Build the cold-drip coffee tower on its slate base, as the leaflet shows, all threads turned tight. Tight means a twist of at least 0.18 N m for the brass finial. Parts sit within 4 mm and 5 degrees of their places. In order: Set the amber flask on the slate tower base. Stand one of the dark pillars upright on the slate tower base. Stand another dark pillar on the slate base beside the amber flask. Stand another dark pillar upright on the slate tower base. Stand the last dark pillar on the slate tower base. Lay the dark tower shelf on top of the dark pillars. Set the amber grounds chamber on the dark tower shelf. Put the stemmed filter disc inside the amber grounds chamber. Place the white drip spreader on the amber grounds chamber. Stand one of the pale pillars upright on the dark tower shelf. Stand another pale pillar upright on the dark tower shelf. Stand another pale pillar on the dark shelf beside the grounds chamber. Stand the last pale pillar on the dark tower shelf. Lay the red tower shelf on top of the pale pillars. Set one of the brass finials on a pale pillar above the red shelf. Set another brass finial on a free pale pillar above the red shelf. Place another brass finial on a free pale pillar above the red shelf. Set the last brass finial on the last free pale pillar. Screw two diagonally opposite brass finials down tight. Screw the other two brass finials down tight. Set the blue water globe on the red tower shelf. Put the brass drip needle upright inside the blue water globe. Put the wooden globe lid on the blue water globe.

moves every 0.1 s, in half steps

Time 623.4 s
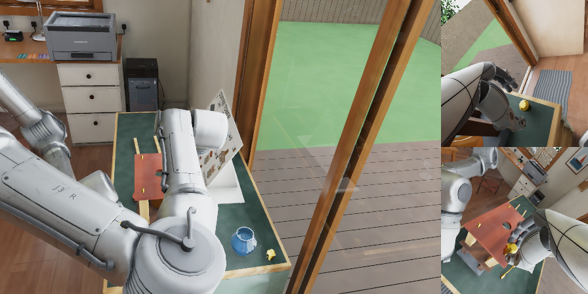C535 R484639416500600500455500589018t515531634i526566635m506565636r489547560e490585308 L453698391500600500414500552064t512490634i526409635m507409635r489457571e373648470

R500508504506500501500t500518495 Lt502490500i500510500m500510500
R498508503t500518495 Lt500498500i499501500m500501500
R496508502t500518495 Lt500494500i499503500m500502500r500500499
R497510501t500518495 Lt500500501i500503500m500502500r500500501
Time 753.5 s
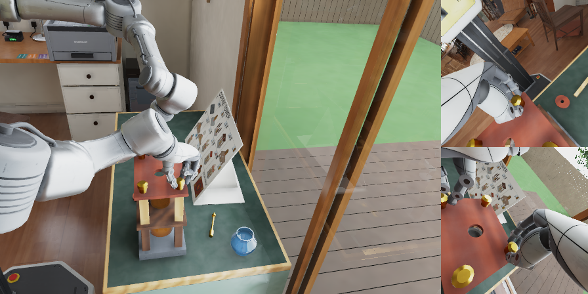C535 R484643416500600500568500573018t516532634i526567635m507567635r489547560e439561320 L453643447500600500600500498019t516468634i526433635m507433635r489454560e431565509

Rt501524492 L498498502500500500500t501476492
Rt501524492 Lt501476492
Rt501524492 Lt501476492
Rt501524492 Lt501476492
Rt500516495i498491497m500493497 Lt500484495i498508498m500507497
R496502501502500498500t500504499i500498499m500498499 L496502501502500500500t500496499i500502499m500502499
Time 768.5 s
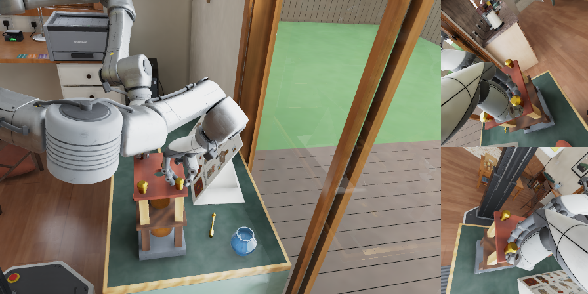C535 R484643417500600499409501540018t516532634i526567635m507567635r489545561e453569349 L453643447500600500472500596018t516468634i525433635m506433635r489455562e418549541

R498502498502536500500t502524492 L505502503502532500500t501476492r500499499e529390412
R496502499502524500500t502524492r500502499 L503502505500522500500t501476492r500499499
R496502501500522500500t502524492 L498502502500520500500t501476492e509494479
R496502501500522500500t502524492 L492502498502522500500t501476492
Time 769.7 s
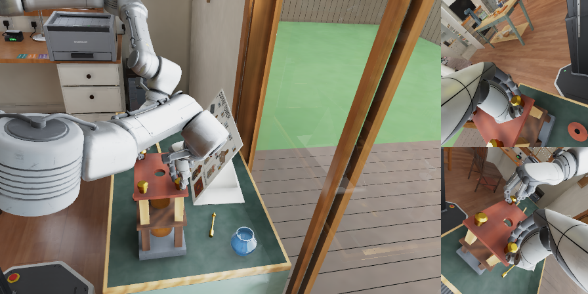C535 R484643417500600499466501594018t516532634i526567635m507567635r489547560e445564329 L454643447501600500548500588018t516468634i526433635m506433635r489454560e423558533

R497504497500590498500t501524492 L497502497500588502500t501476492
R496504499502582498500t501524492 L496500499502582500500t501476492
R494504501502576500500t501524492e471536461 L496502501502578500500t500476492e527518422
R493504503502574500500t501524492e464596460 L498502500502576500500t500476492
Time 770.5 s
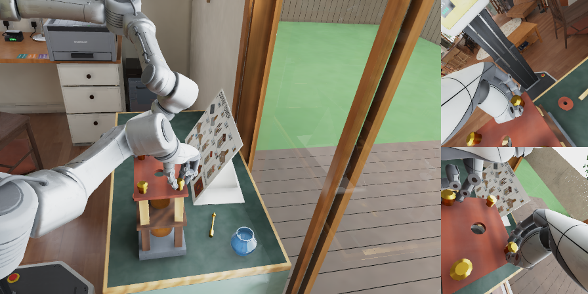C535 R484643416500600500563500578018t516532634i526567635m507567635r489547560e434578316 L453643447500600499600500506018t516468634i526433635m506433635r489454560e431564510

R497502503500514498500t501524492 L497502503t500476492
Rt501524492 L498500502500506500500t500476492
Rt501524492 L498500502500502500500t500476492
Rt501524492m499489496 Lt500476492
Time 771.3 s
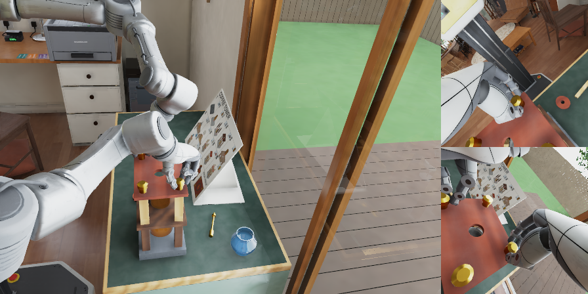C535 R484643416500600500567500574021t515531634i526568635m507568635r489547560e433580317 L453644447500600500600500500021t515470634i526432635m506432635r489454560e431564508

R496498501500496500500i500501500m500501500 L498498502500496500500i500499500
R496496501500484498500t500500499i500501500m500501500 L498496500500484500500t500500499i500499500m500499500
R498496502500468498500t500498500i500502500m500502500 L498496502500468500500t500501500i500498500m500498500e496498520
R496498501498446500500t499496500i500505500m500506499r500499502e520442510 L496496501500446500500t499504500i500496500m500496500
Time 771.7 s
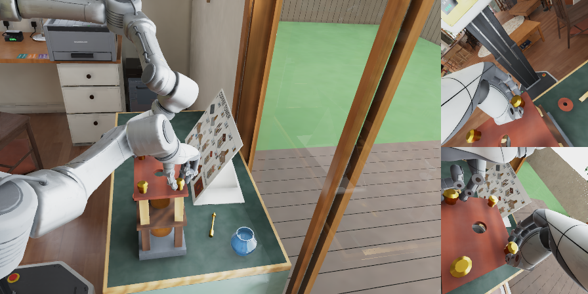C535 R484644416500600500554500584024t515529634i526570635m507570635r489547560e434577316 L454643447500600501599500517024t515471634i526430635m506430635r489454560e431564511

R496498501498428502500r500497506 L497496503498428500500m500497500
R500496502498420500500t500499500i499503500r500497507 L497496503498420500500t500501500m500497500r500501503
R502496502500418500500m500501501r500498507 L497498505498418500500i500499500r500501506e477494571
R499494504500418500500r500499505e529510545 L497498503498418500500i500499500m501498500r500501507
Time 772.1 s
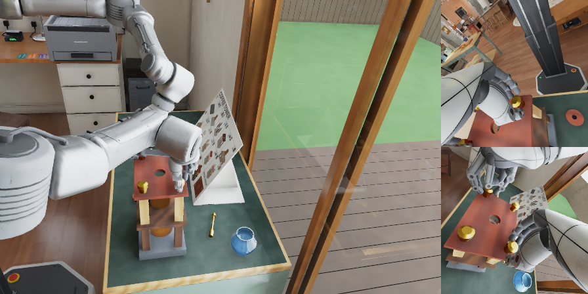C535 R485644416501600499500501600031t515527634i526574636m507575635r489543568e440564321 L453643447500600501574499568030t515473634i526427635m506427635r489455564e427562524

R495494503500412502500 L498498502498414500500m501499500r500501506
R494498501500400502500r500500502 L496500501500402500500r500501505e473456560
R493496503500404502500 L496500501498406498500
R495496505500432502500 L495496503498434498500r500501502
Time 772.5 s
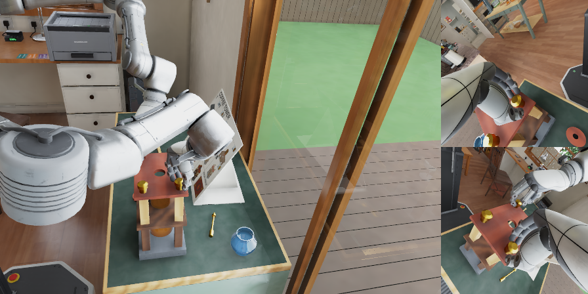C535 R484643416501600501440500580031t515527634i525574636m507575636r489543571e446570333 L454643447500600501519499598030t515472634i526427635m507426635r489456570e422552536

R495496503498456502500 L496496501498458500500e496454499
R496498499498466502500e518504543 L496498499498468500500
R496498499498468502500 L498498500498470498500
R498498502498470500500 L500498502500470498500e505444468
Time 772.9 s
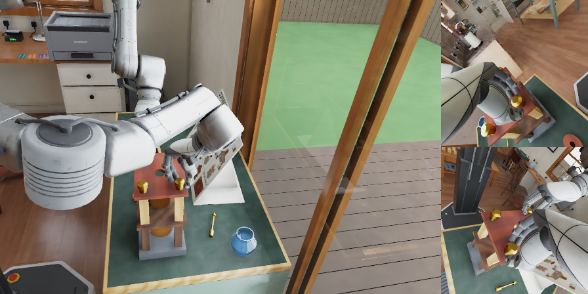C535 R484643416500600500421500562031t515527634i525574636m507575636r489543571e449571341 L454643447500600501495499600030t515472634i526427635m507426635r489457571e421540533

R498500502498470500500 L496500501500470500500e502470482
R498498502500466500500 L490500498500468500500e488536538
R498498502498452500500 L486502499498454500500e471618590
R497498505498440500500 L493500505498440500500e464644591
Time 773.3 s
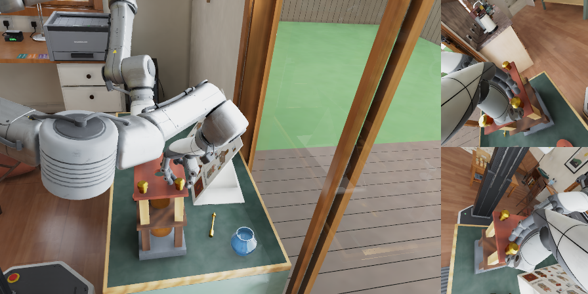C535 R484643416500600500407500536031t515527634i525574636m507575636r489543571e452572348 L453643447499600501467499594030t515472634i526427635m507426635r489457571e419546540

R497498505498434500500 L498498508498432498500
R496498501498420500500 L500500502500418498500
R495500497498402500500e519482582 L498502498500402498500e485620503
R497498497498390500500e518450579 L501498496500392498500
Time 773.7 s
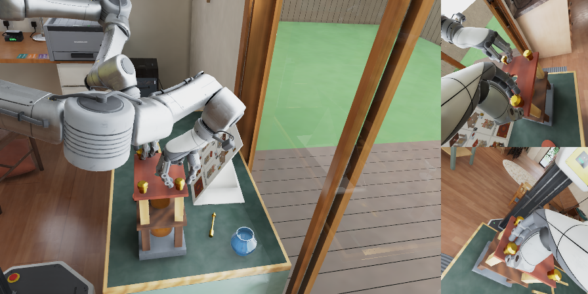C535 R484643417500600501403500475031t515527634i525574636m507575636r489543571e455571360 L453643447499600500418499558030t515472634i526427635m507426635r489457571e413572548

R498496500498388498500e515438573 L500498500500390498500
R498496500498406500500e509452555 L498498500501406496500
R496498499498428500500 L496498499503426497500
R497500497498458500500 L496500499502456498500
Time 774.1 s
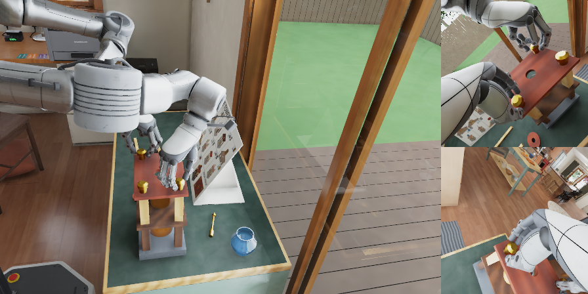C535 R484643417500600500436500424031t515527634i525574636m507575636r489543571e457561370 L453643447500600499400500500030t515472634i526427635m507426635r489457571e416585537

R498498498498482500500
hold
L498498502502500500500
Ri500499500m500498500 Lm500501500
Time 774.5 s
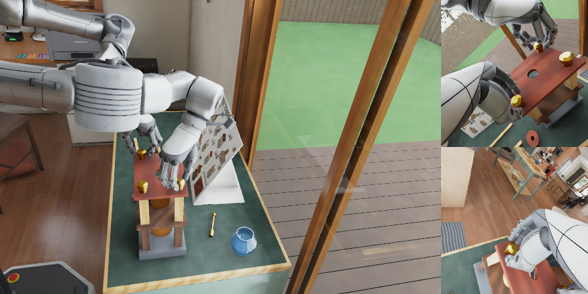C535 R484643417500600500438499421031t515527634i525574636m507575636r489543571e457561370 L453643447500600500400500497030t515472634i526427635m507426635r489457571e417587535

R496498501500500498500t500503501i500495500m500495500 L498498502502500500500t500497500i499504500m500505500
Rt501504501i500495500m500494500
Rt501504500i500495500m500494500 L498498500t500497500i500504500m500505500
Rt501506500i500494500m500494500 Lt500497500i500504500m500505500
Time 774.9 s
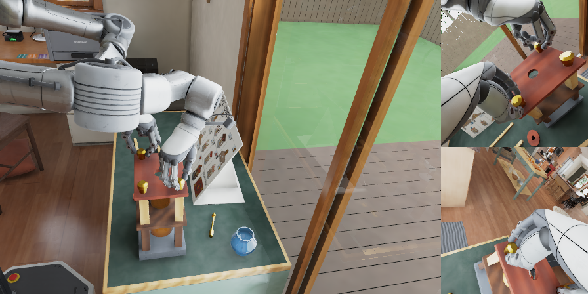C535 R484643417500600500439500421022t515530635i526569636m507569636r489543571e457561370 L453643447500600501400500497023t515470634i526430635m507431635r489457571e417587535

R498498502500502500500t500501500i500497500m500499500 Li500499500m500505500
Rt501509498i499496499m500496498r500500499 Lt500499500i500501500m500501499
R498500500500502500500t502519494i498492497m499492496r500500497 L498500500500502500500t501489497i499506498m500505497r500500498
R498502500500504500500t503527490i498488495m499487494 L498500500500506500500t501482495i499509498m499508496r500500497
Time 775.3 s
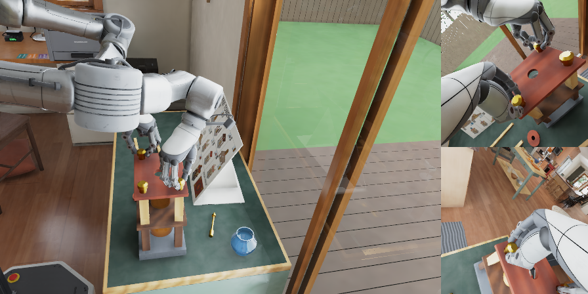C535 R484643417500600500437500422019t516532634i525568636m507568636r489543569e457561370 L454643447500600501400500498020t515469634i526431635m507433635r489457570e417587535

R496502499500520500500t503526490i498487495r500500497 L496502499500522500500t501483495r500500497
R496504499500540500500t502526491i498486495m500486494r500500497 L496504499500540500500t501483495i499509498m499508497r500500497e489476534
R498504500500568500500t502525491r500500497 L498504502500568502500t501482495m500509497r500500497
R498502500502592500500t502526491r500500497e498510481 L498504502500590502500t501480493i498511496m500510496r500500497e476444562
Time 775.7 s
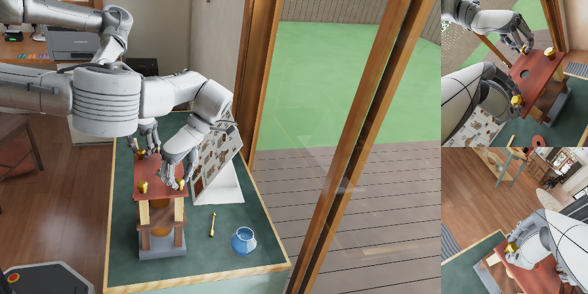C535 R484643417500600499414500449018t516533634i526568635m507567635r489543565e457562369 L453643447500600501406499533019t516467634i526431635m506434635r489457566e415582541

R498502498502606500500t502526491m499487495r500501497 L498504502498604502500t502477493i498512496m500511496r500499497
R498502498502610500500t502526491r500501497 L498504500498608502500t502477492r500499497e495406532
R498502498500602500500t502526491r500501497 L496502499498602502500t502477492r500499497
R497502497502592500500t502526491r500501498e487498436 L496504499500592502500t501477492i498512496
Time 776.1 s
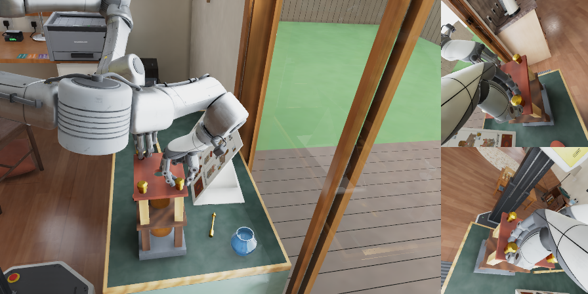C535 R484643417501600499402501520018t516533634i526568635m507567635r489545562e455563358 L453644447500600501453499588018t516467633i526432635m506434635r489455562e414563547

R497502495502580500500t502526491 L495504497498578502500t501477492r500499498
R497502495502558500500t502526491r500502499 L495504497498554502500t501477492e546342381
R497502497502538500500t502526491 L493506494500536502500t501477492r500498499
R498502500502530500500t502526491 L502502502502526500500t501477492
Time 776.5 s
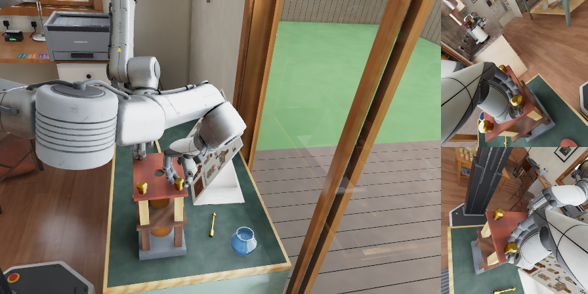C535 R484643417500600499417500556018t516532634i526567635m507567635r489547560e453561348 L453643446500600499489501599018t516467633i526432635m506434635r489454560e422531527

R498502500502528500500t502526491 L505502507502524498500t501477492
R496502499500528500500t502526491 L501502504502526498500t501477492
R496502501500528500500t502526491e493494484 L495500503502528500500t501477492e508492434
R495502503500528500500t502526491 L495502503500528502500t501477492e508510471
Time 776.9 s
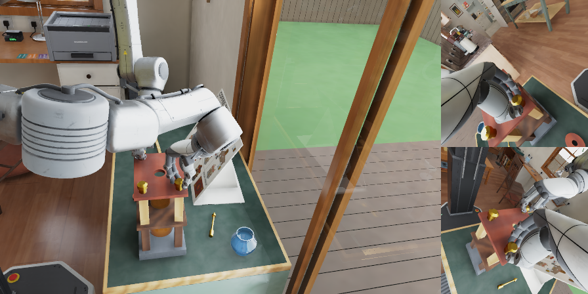C535 R484643417500600500430500571018t516533634i526567635m507567635r489547560e451560343 L454643447500600500508500600018t516467633i526432635m506434635r489453560e424518503

R495502503500534498500t502526491 L495500503500534502500t501477492e511526496
R496502501500554498500t502526491 L496500501500552500500t501477492e515538499
R496502499500570500500t502526491 L498502502500570500500t501477492e517544485
R497502497502578500500t502526491 L496502501502578500500t501477492e519544467
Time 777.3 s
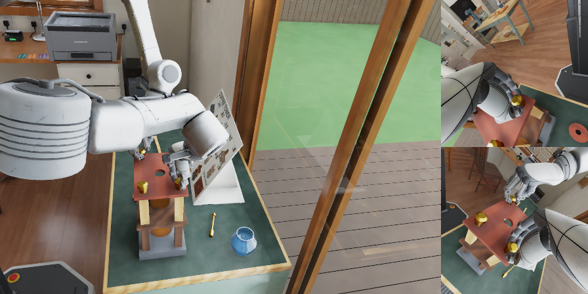C535 R484644417500600499464501593018t516533634i526567635m507567635r489547560e448555335 L454644447501600500547500589018t516467633i526432635m506434635r489453560e426523502

R497502497500580498500t502526491 L496502501502578502500t501477492e520548463
R498502500500580498500t502526491 L496500501500578502500t501477492e520556474
R495502503502564500500t502526491 L497502503500562502500t501477492e516552483
R498502502502544498500t502526491e504438531 L499502504500542502500t501477492e511540488
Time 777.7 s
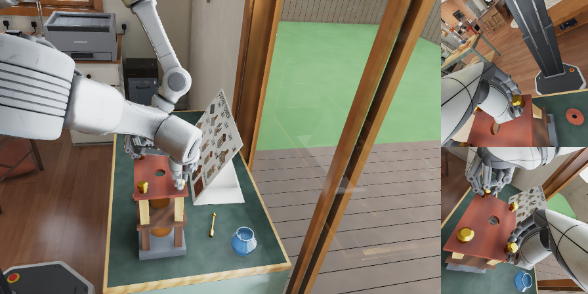C535 R484644417500600500513500599018t516533634i526567635m507567635r489547560e445541333 L453644447500600500582500557018t516467633i526432635m506434635r489453560e429531497

R498502502500530498500t502526491 L500500502500530500500t500477492e508532491
R492502500500526500500t502526491e497504493 L498500500500528500500t500477492
R489502502500526502500t502526491e489552457 L496502499500528500500t500477492e506526491
R492502500502528500500t502526491e485572448 L497502497500528500500t500477492i498513496e507530495
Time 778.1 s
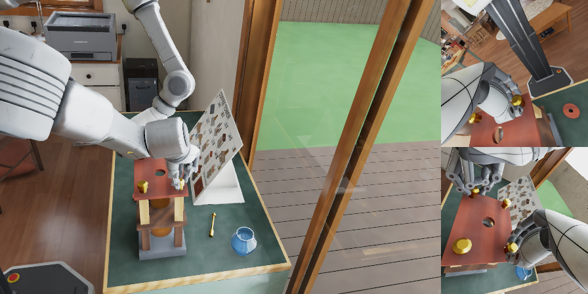C535 R484644416500600499532501595018t516532634i526567635m507567635r489547560e444540331 L453644447500600500592500538018t516467633i526432635m506434635r489453560e431535495

R494502501502528498500t502526491e485570456 L498500500500526500500t500477492e507532495
R495502503500528498500t502526491 L498500502500528500500t500477492e506530491
R495502503500536500500t502526491 L497500503500536500500t500477492e507534487
R495502503500546500500t502526491 L496500501500544500500t500477492e508538483
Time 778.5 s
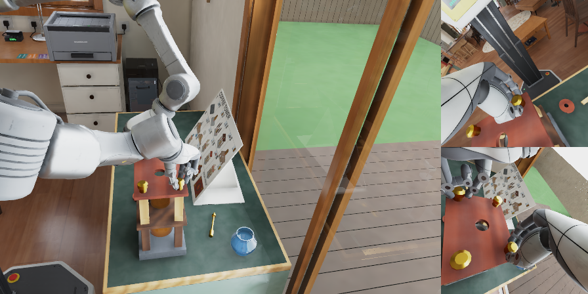C535 R484644417500600500554500584018t516533634i526567635m507567635r489547560e441552323 L454644447500600500599500516018t516467633i526432635m506434635r489453560e431540494

R496502501500538500500t502526491 L496500499500536500500t500477492
R498502502500524498500t502526491 L498500500500522500500t500477492m500510496e504526491
R498500502500512498500t502526491 L498500502500512500500t500477492
Rt502526491 Lt500477492
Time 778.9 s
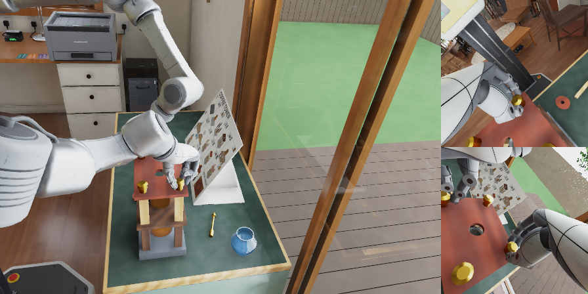C535 R484644416500600500566500575018t516533634i526567635m507567635r489547560e439559321 L454644447500600501600500500018t516467633i526432635m506434635r489453560e432544493

Rt502526491 Lt500477492
R498502502500500500500t502526491 Lt500477492
Rt501521494i498489497m499490496 Lt500481494i498510497m500508497
R495502503t500508498i499496499m500496499 Lt500493498i499504499m500503499
R495502503500498500500t500499500i500501500m501500500 L495500503498498500500t500501500i500499500m500499500e502516511
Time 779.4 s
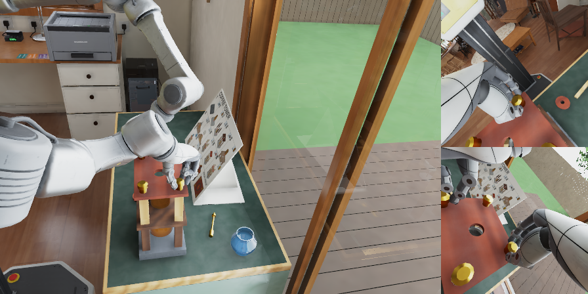C535 R484644416500600500566500575020t515532634i526568635m507567636r489547560e439559320 L453644447500600501600500501019t516468634i526432635m506434635r489453560e432544493

R495500503m500501500 Le503522513
R498498502500496500500i500501500 L498498502500494500500i500499500m500499500
R498496502500482500500t500500499i500501500m500501500 L498496502500482500500t500500499i500499500m500499500
R496496501500466500500t500498500i500503500m500503500 L498496502500468500500t500502500i500497500m500497500
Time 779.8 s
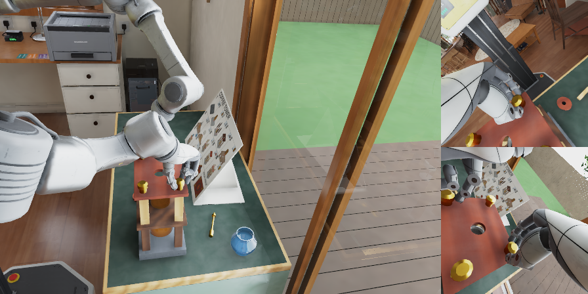C535 R484644416500600500559500581023t515530634i526570635m507569636r489547560e439557321 L453643447500600500600500510023t515470633i527430635m506432635r489453560e432545496

R496496501498462500500t499495500i500505500m500507500r500499503 L497496503500464500500t499504500i500496500m500496500
R497496503498466500500t499496500i500504500m500506499r500498506 L497496503500466500500i500497500
R497498503500470500500t500499500m500503500r500497507 L496498501500470500500t500501500m500496500r500502505
R495498503500470500500r500498507 L498498502500470500500i499499500
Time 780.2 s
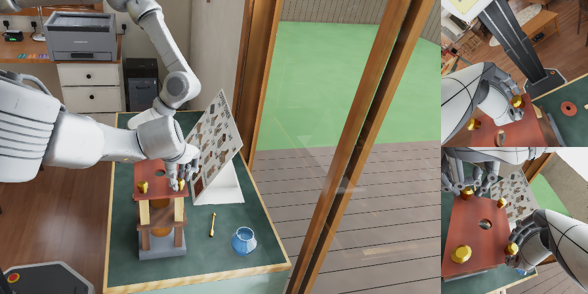C535 R484644417500600500538500593032t515527634i526574635m507575635r489544567e442548325 L453643447500600501594500533030t515473634i527426635m506427635r489455563e432545502

R493500503500470500500m500499500 L496498501498470500500r500501506
R493502505500470502500r500500503e534386620 L498498502498470500500t500500501r500501506
R499498504500472500500e534370659 L495498503498472500500r500501505
R510488502499474496500e521408629 L497498505500472500500
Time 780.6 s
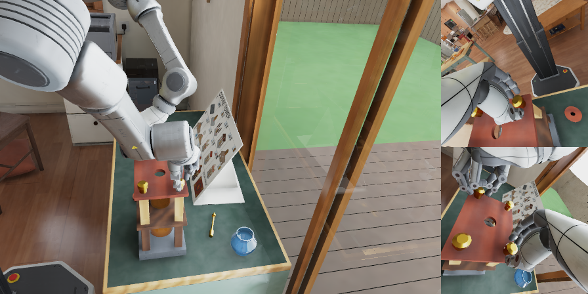C535 R485643417501600501517499598031t515527634i526574635m507574635r489544571e447529343 L453643447499600500585500552031t515473634i526426635m506426635r489456570e430544508

R494492501498472500500e512476558 L497498503500472498500r500501502
R491500496498472502500e510516510 L497498497500472498500
R491504492498474502500e511524506 L497498495500474500500
R495502495500474502500e511520515 L497498497498474500500
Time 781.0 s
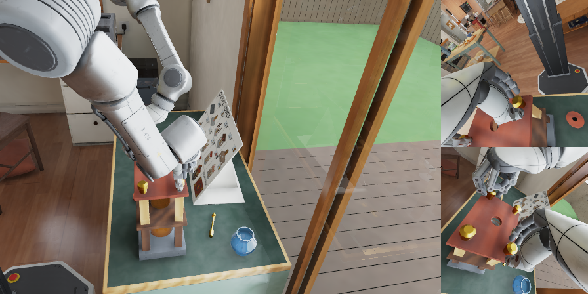C535 R484643416501600500498500600031t515527634i526574635m507574635r489544571e448526349 L453643447500600501573500568031t515473634i526426635m506426635r489457571e429543513

R496500501500474502500e510516519 L497498503498474500500
R497500505500474500500 L497498505498474500500
R497500505500474500500e512518521 L497498505500474500500
R498498502500462500500e513522525 L496500501500464500500
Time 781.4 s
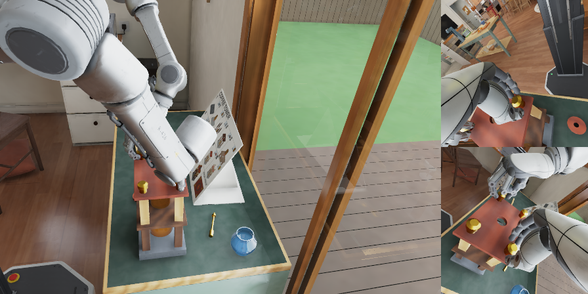C535 R484643417501600500478500598031t515527634i526574635m507574635r489544571e450529352 L453643447500600501558500581031t515473634i526426635m506426635r489457571e428542518

R498496502500432500500e521542535 L496500499500434498500
R496498501500404500500e528566543 L496498501500406498500
R496500501498392502500e529584547 L497496503498392498500
R498500502498390502500e526590552 L497498503498390500500
